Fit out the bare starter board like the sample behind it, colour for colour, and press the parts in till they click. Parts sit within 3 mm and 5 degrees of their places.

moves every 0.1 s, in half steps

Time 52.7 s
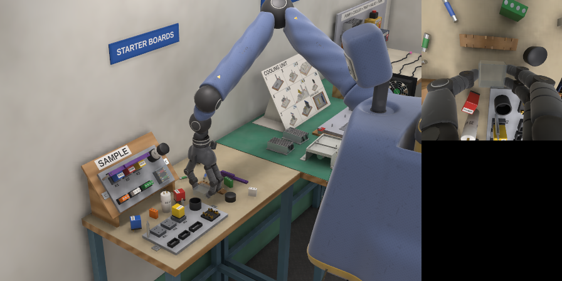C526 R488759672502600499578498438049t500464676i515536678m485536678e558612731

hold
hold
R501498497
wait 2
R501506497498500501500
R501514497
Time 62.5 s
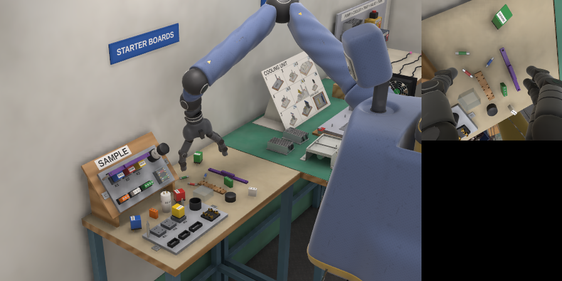C526 R488742702515597518590479539144t500416676i515583678m485583678e562606730

R500428496
R501438497
R501466497
hold
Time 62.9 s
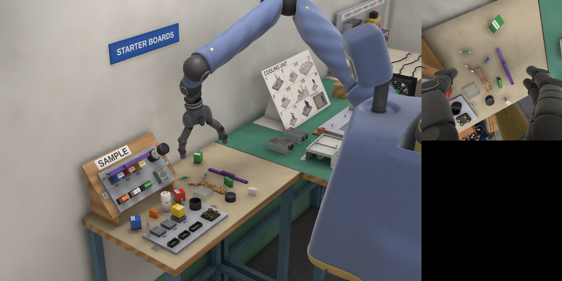C526 R488731702515597518590479539144t500416676i515583678m485583678e567600729

hold
hold
R501498497
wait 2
Rt500499500i500501500m500501500
Rt500496501i500504501m500504501
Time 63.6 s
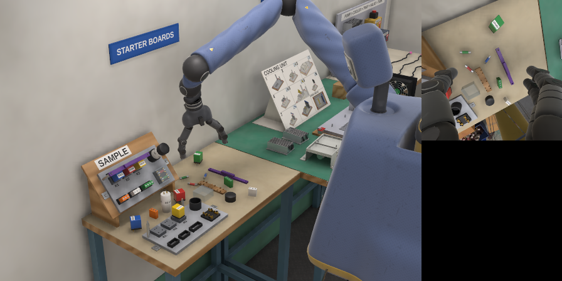C526 R488731702515597518590479539146t500415676i515583678m485583678e566600729

Rt500494500i500506500m500506500
Rt500494500i500506500m500506500
hold
hold
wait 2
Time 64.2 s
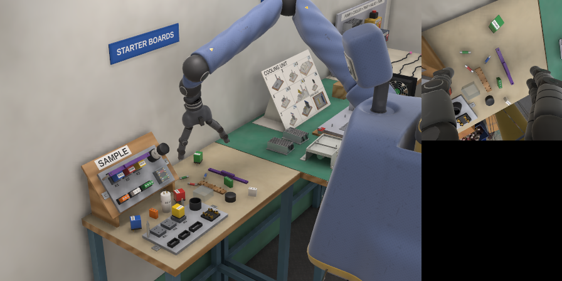C526 R488731702515597518590479539152t500408676i515591678m485591678e566600729

R501484497t500505500i500495500m500496500
R501472497500502500500t500513500i500487500m500488500
R500470496501508502500t500512500i500488500m500488500
R500476494502516504500t500510500i500489500m500489500
